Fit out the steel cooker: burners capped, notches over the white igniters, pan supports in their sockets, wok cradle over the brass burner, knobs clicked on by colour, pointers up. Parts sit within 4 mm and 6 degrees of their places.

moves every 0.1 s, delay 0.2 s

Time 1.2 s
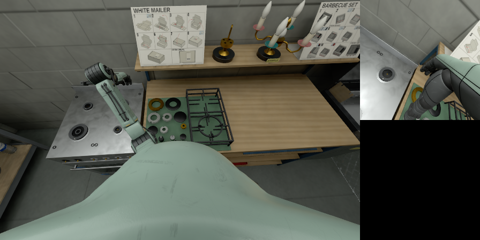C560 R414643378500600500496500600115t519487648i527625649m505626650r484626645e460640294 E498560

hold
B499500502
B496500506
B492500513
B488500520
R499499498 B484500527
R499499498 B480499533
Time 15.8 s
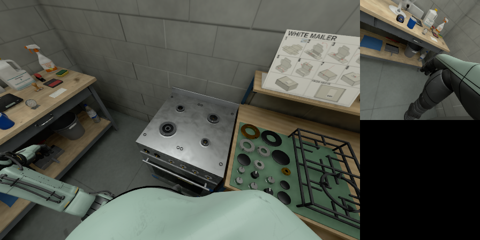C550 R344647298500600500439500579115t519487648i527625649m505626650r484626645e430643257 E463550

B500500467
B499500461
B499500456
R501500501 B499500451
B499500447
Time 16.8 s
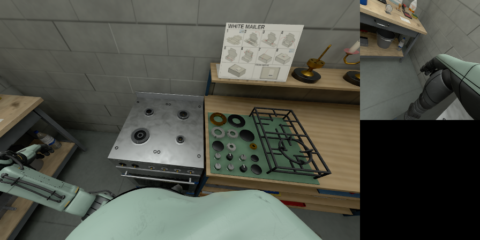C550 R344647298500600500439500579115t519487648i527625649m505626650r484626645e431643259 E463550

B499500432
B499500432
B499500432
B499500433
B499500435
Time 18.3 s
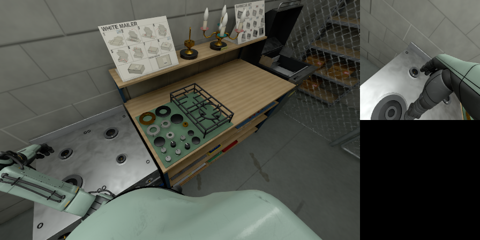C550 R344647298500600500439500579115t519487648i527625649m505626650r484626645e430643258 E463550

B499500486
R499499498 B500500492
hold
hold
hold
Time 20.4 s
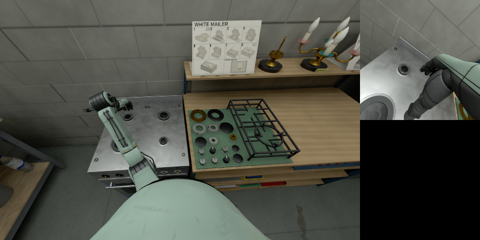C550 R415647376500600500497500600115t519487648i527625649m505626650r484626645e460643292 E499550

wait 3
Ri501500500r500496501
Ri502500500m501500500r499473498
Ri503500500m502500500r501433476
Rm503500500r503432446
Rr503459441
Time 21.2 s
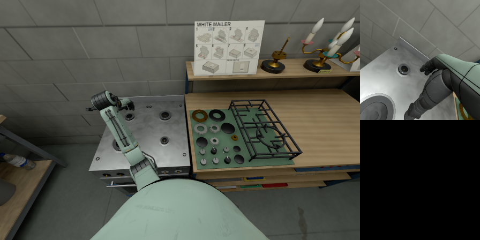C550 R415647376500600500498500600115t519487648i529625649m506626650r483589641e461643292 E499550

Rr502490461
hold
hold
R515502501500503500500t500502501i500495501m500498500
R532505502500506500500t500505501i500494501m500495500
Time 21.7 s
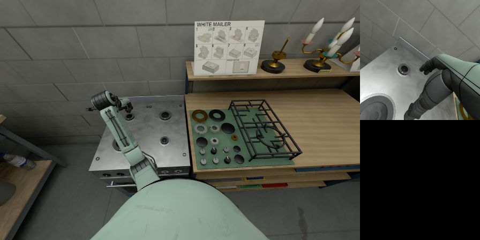C550 R416647376500600500498500600115t519487647i530625649m508626650r487549580e461643292 E499550

R545508502500507500500m500495500
R551509502500508500500t500502501i501500500m500499500
R552509503500509500500t500509503i500496501m500497501r500500498
R552509503500510500500t500499500i500500499m500499500r500500499
R552510503499510499500t500500499i500500499m500498500
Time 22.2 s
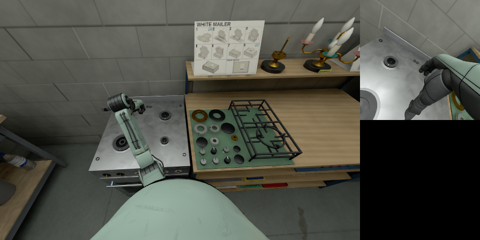C550 R438651378499600501511499599108t520493649i531619650m508621650r487549580e472650290 E499550

R552510503499509499500t500507501i500497501m500496500r500500499
R553509503500509499500t500500499i500501500m500500499r500500501
R553510503500510499500m500501500
R552510503500510500500t500495499
R551510503500509500500
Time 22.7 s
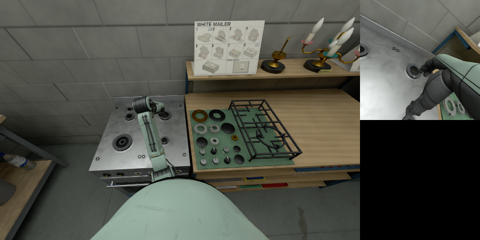C550 R468656380500600500529500596104t520495649i531618650m508619650r487549580e484654287 E499550

R552511503500509499500
R552511503500509499500
R552511503500509499500
R552512503500510499500
R551513503500510499500
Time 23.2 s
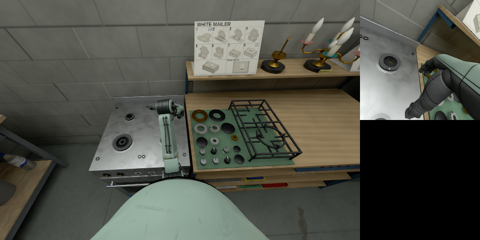C550 R496662381499600500545500589107t520493649i531619650m508620650r487549580e495657285 E499550

R551513503500509499500
R551513503500510499500
R549513503501511499500
R542513503501510499500
R534514502500507499500
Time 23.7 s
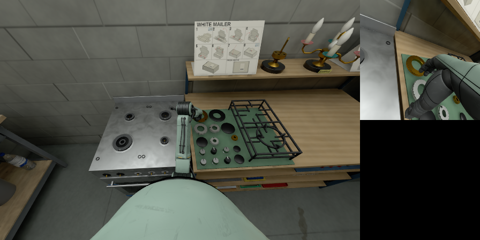C550 R524670383500600500562500579107t520493649i531619650m508620650r487549580e504657284 E499550

R525517501
R517518501
R508512500
R502504500
hold
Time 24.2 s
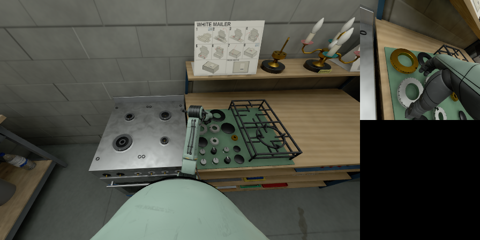C550 R537678384500600499566500575107t520493649i531619650m508620650r487549580e507658282 E499550

hold
R501507499
R502515499
R501519499
R500518500t500501500i500498500m500499500
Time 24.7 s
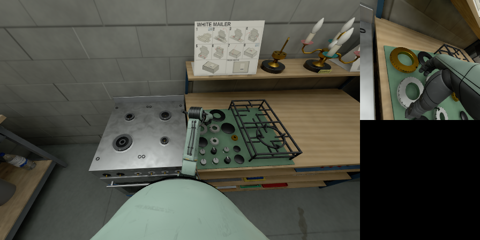C550 R537682384500600500566500575107t520493649i531619650m508620650r487549580e507658281 E499550

R500514500t500505500i500494500m500495500
R500510499t500508500i500491500m500492500
R500505499t500510500i500490500m500490500
R500502500t499506500i500495500m500490500
Rt500497500i500500501m500500499
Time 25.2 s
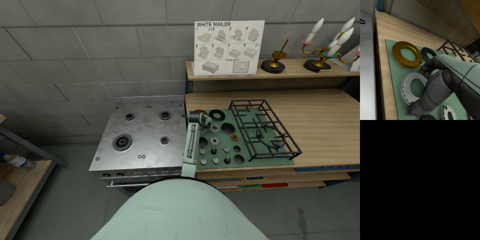C550 R538688384500600500566500575092t520500649i531610650m508612650r487549580e507660278 E499550

Rt500513501i500494501m500496500r500500498
Rt501528500i499487500m500490499r500500496
R500498500t502538498i499482500m500484499
R500491500i499482500r500500496
R500483500i498480500m500483499r500500497
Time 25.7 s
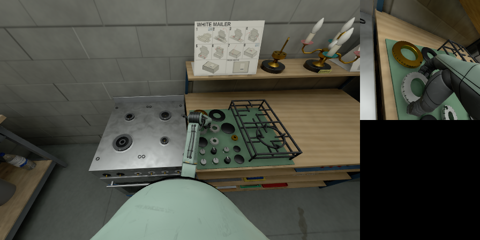C550 R538688383500600500566500575089t519502649i531609650m508610650r487549576e507660278 E499550

R500479500r500500497
R500480500r500501497
R500486500
Rm500484498r500501497
hold
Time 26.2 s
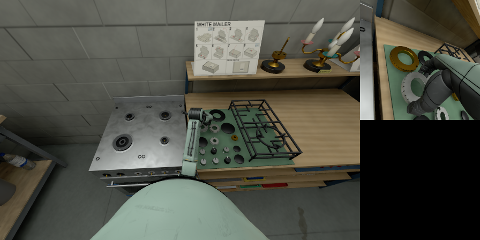C550 R538679384501600500566500575088t519502649i531609650m508609650r487550572e507658281 E499550

Rt503536498r500501497
R498499501
R490496505
R479493510
R467490515
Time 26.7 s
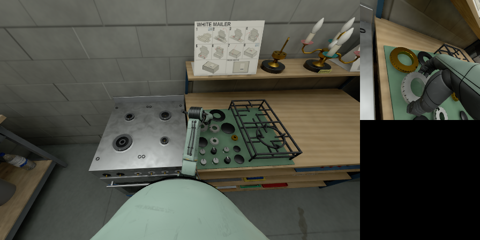C550 R536678385500600500566500575088t520502649i531609650m508609650r487551568e507658282 E499550

R459489520
R455490522500496500500
R453492523500491501500
R453494523500489501500
R453495523501488500500
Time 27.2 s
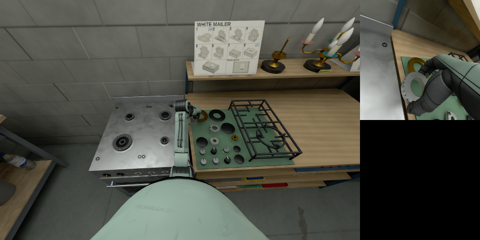C550 R514674395500600499562500579088t520502649i531609650m508609650r487551568e499653291 E499550

R452497522501488500500
R452499522500488501500
R453500523500488501500
R454502523501488501500
R459505520501488501500
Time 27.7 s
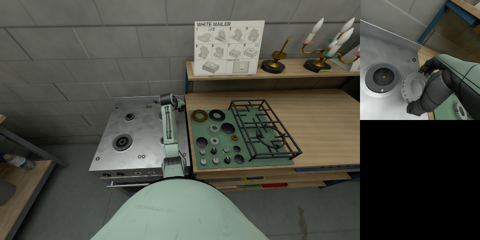C550 R488673408501600499542500591088t520502649i531609650m508609650r487551568e491647300 E499550

R466507516501489500500
R476511511501493500500
R485515507
R493510504
hold
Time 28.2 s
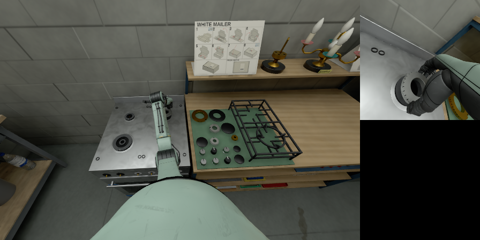C550 R471678415501600500528500596088t520502649i531609650m508609650r487551568e485643304 E499550

hold
hold
hold
hold
R501506500
R502513501500500501500
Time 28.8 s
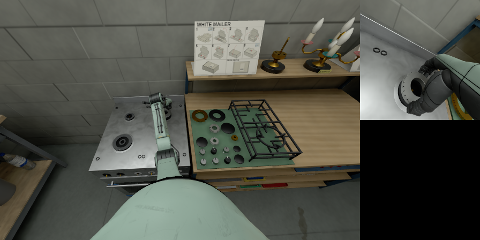C550 R470679416500600500528500596088t520502649i531609650m508609650r487551568e485643304 E499550

R502514500
R501509500
R500505500
hold
hold
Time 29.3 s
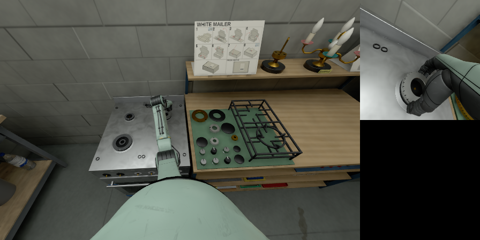C550 R471684416500600500528500596088t520502649i531609650m508609650r487551568e485644303 E499550

Rt501518500i499490500m500492499
R501499500t499500500i500499500m500499500
Rt500499500i500501500m500501500
hold
Rt500501500i500501500m500501500
R500497500t500500501i500501500m500501500
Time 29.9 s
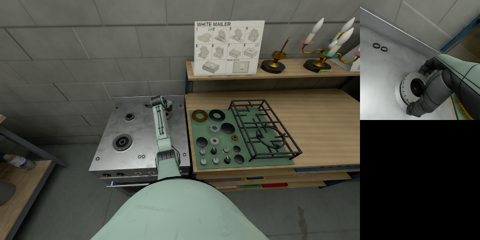C550 R471684416500600500528500596093t520499649i531611650m508611650r487551568e486644303 E499550

R504485499t500496500i500506500m500505500r500500501
R510471497t500499500i500503500m500503500r500499503
R525469493499498500500t500496500i500504500m500505500r500498505
R540476489499497500500t500495500i500505500m500506500r500499506
R550486487500497500500t500496500r500499507
R553494487500497500500r500499506
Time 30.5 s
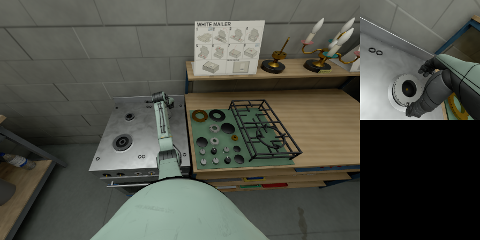C550 R479673414500600500526500596103t519495649i531616650m508616650r487549572e491645303 E499550

R554498487499496500500
R553499486499496500500r500500502
R553498486500497500500
R554499486500497500500
R554499486499497500500
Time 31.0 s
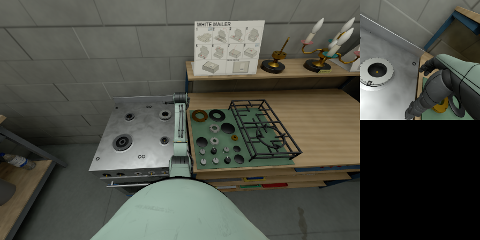C550 R508670407500600500520500598109t519492649i531620650m508620650r487548579e504649297 E499550

R553500486499497499500
R553500486500497499500
R553500486500497500500
R553501486500497500500
R553501486500497500500
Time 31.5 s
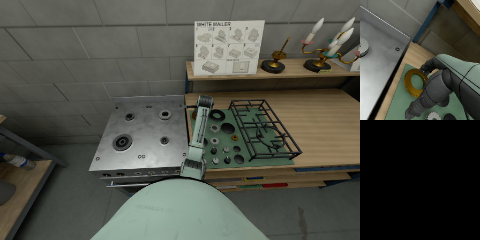C550 R537670399500600500514500599109t519492649i531620650m508620650r487548579e518650294 E499550

R553502486500497500500
R553501487501497500500
R553503487501497499500
R551504487500496499500
R544506488500497500500
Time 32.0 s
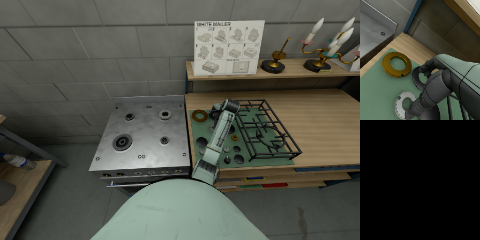C550 R566671392499600501507499600109t519492649i531620650m508620650r487548579e532647292 E499550

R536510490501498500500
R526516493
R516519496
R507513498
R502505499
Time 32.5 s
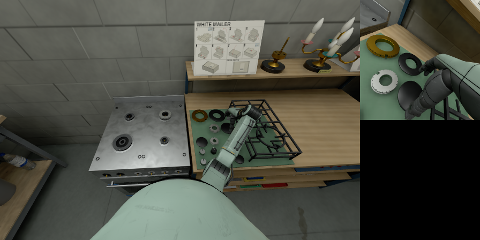C550 R587677387499600502503498600109t519492649i531620650m508620650r487548579e540644290 E499550

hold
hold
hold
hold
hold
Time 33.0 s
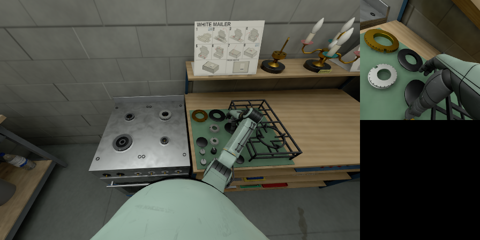C550 R588679386500600502503498600109t519492649i531620650m508620650r487548579e540644290 E499550

R500490500
R500479500
R500469501
R499464500
R500461500
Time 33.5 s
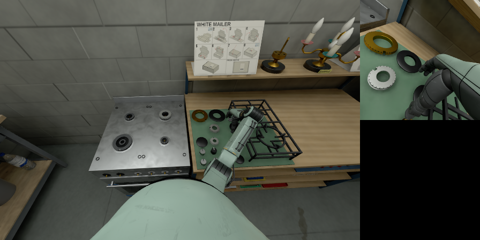C550 R588674386500600502503498600109t519492649i531620650m508620650r487548579e541643291 E499550

R500463500
R500467500
R500474500
R500485501
hold
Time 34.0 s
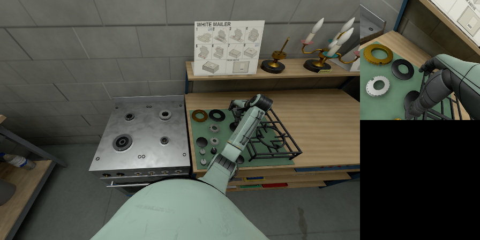C550 R588654386500600502503498600109t519492649i531620650m508620650r487548579e545638296 E499550

hold
R500500500
R499501500500501500500t500501500i500498500m500498500
R494505499500505500500t500504500i500495500m500495500
R489511499500511500500t500507500i500492500m500492500
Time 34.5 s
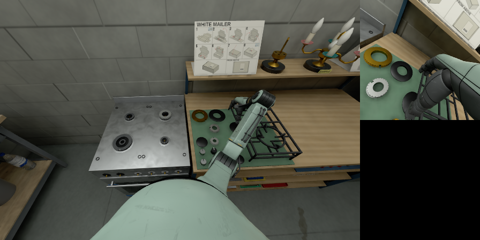C550 R588652386500600502504498600108t519493649i531619650m508620650r487548579e545637296 E499550

R485516499499515500500t500509500i500495500m500495500
R482518499499517500500t500503500i500496500m500495500
R481519500500518499500t500503500i500496500m500495500
R481520499500518499500t500502500
R481519499499518500500
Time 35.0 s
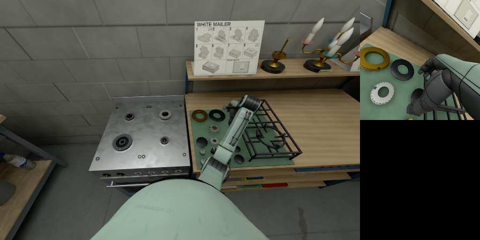C550 R579661386500600501534499594089t520502649i531609650m508610650r487548579e534646292 E499550

R481519499499518500500t500501500m500499500
R481519500500518500500t500510500i499494500m500494499r500500498
R482519500500518500500t500500499i500499500m501500500r500500501
R482519499499518500500t500503500i500498500m500498500r499500500
R483519499499517500500t500496500i500503500m500503501r500500501
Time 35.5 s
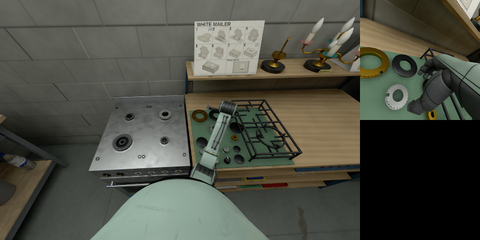C550 R569671385500600501562499579078t520508649i531605650m508605649r487548579e522652289 E499550

R485515500500514500500t500498500
R489511500500511500500m500502500
R494506499
hold
R500500500500500500500
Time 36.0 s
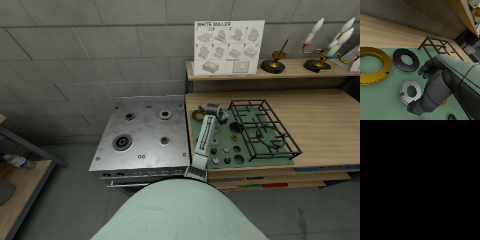C550 R563678385500600500578500562085t519504649i531608650m508608650r487548580e516654287 E499550

hold
R500501500
R500505500499503499500
R501511500499506499500
R501516500500506500500
R501519500500504500500t500501500i500499500m500498500
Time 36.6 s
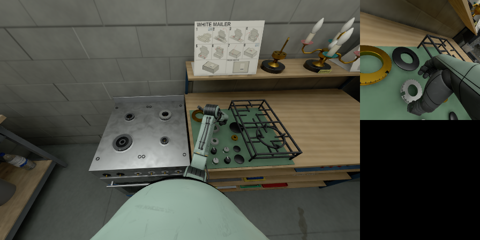C550 R563680385501600499581500558085t519504649i531608650m508608650r487548580e516654288 E499550

R501517500500502500500t500505500i500496500m500495500
R500512499t500508500i500492500m500492500
R500506499t500510500i500490500m500490500
Rt500499500i500495500m500499500
Rt500507500i500499500m500499500r500500499
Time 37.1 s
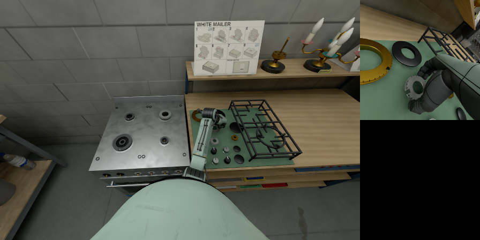C550 R563688385500600499583500555071t519510649i531601650m508600650r487548580e515655286 E499550

Rt501520499i499493500m500493499r500500497
Rt502533495i499487499m500486497r500500496
R500499500i499485499r500500496
R500491500t503533494i499480498m499481496r500500497
R500483501r500500497
R500479501r500500497
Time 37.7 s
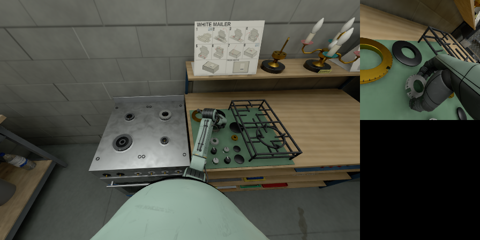C550 R563688385500600499583500555067t519514649i531601650m508600650r487549575e515655286 E499550

R500480500r500501497
R500487500r500501497
hold
Rt502534494m500483497r500501497
hold
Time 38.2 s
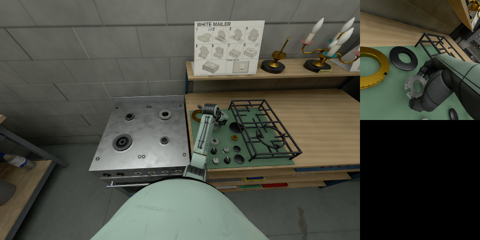C550 R563679385500600499583500555067t519513649i531600650m507598650r487550570e516653289 E499550

R498499500
R489496501m500483496r500502499
R477492504
R463490507
R454489508
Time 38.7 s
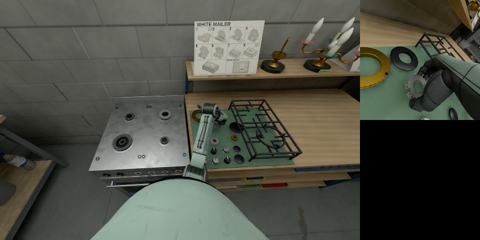C550 R560678385500600499584500555067t519513649i531600650m508598650r487552567e514653289 E499550

R454491507500496500500
R457493507500491500500
R459495507500486500500
R458496507500483501500
R454497508500482501500
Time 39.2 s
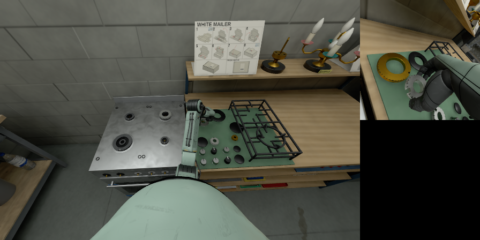C550 R536674389501600500578499562067t519513649i531600650m508598650r487552567e505654290 E499550

R450498509500482501500
R448498509500482501500
R448498509500482500500
R448497509500482500500
R448498509500482501500
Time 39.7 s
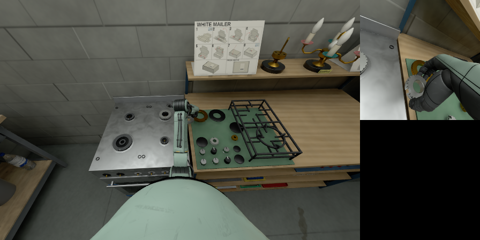C550 R510672394501600500553500585067t519513649i531600650m508598650r487552567e498654289 E499550

R448498509500481501500
R449499509500481501500
R449499508500482501500
R448499509500482501500
R448500509500482501500
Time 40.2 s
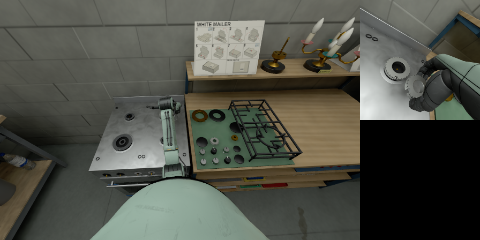C550 R481672398501600499520500598067t519513649i531600650m508598650r487552567e490652293 E499550

R449500509500482501500
R449500509500482501500
R448501509501482501500
R448501509501482501500
R449501509500482501500
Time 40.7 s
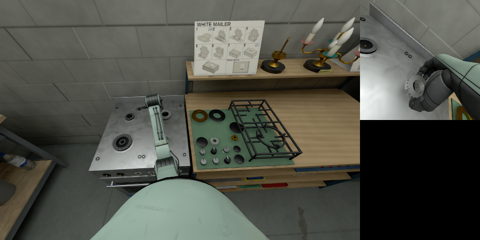C550 R452672403501600499486501599067t519513649i531600650m508598650r487552567e482646299 E499550

R449501509500482501500
R449502509500482501500
R452502509500482501500
R456502508501482501500
R465501506501482501500
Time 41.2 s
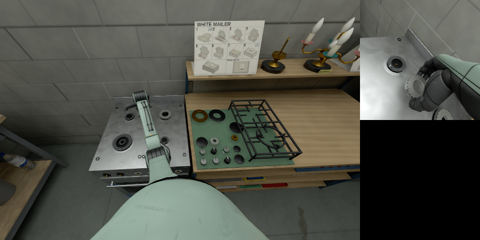C550 R424673408501600499453501588067t519513649i531600650m508598650r487552567e472636308 E499550

R473502505500484502500
R475504505500489502500
R475508505500495501500t503534493i497481497
R480511504
R487512503
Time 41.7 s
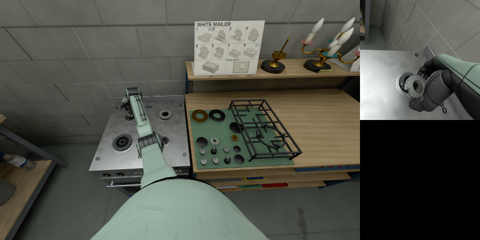C550 R405675411500600499431501572067t519513649i531600650m508598650r487552567e464623315 E499550

R495508502
hold
hold
R501499500501500500500
R500500500
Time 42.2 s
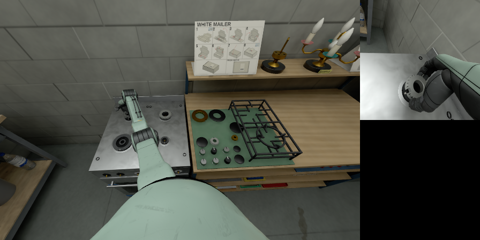C550 R400679412500600499430501572067t519513648i530599650m507598650r487552567e462621316 E499550

R500501500
R500506501
R500511502
R500512502
R500510501
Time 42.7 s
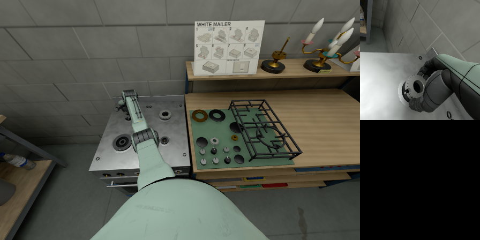C550 R401681412500600500430500572067t519513648i530599650m507598650r487552567e462620317 E499550

R501505500
R501501499
hold
hold
Rt502526497i499486499m501488498
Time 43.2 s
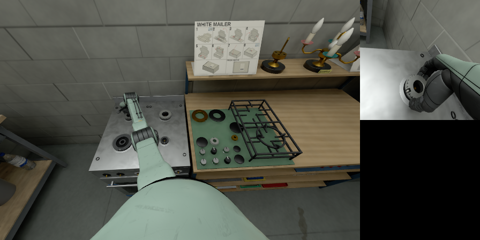C550 R401685413500600500430500572067t519513648i530599650m507598650r487552567e462620317 E499550

R500499500t500509500i500495500m500496500
Rt500499500i500501500m500501500
hold
Ri499501500m500501500
R500498500t500501500i500501500m500501500
R502487499t500498500i500503500m500503500
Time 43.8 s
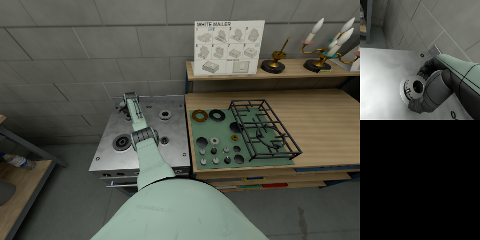C550 R401684413500600500430500572071t519510649i530601650m507600650r487552567e462620317 E499550

R506476498t500496500i500504500m500504500r500500501
R514473495t500494500i500506500m500506500r500498505
R521477491t500493500i500508500m500508500r500496508
R528484488500502500500t500496500i501505500m500505500r500497508
R534490486499504500500i501501500r500499506
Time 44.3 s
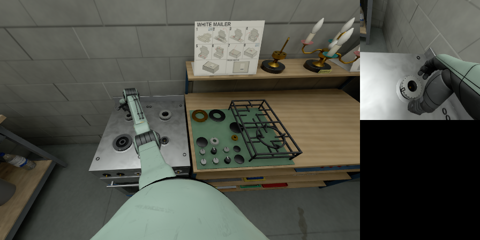C550 R406674411500600501431500572084t519505649i530609650m508607650r487550572e466626314 E499550

R541496483499504500500r500500504
R546498481499504500500m501500500r500500503
R550499479499504499500i500499500
R551498479499504499500
R552499479499503500500
